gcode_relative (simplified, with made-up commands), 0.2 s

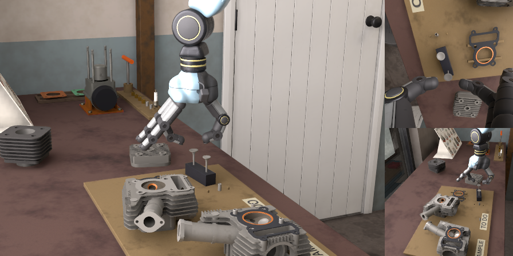R 675 -140 98, -1 0 -100, 97 25 -1, 42, tips 0 -34 158, 30 121 160, 0 31 160, -30 121 160. Camera 621 1205 540, 4 -96 -29, -100 -4 1

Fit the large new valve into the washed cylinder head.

G91 G1 X0.8 Y-1.2 Z-9.2 A0.0 B0.0 C0.0 S32.7
M100 (thumb) 0.0 5.6 0.2
M100 (middle) 0.0 -5.2 0.0
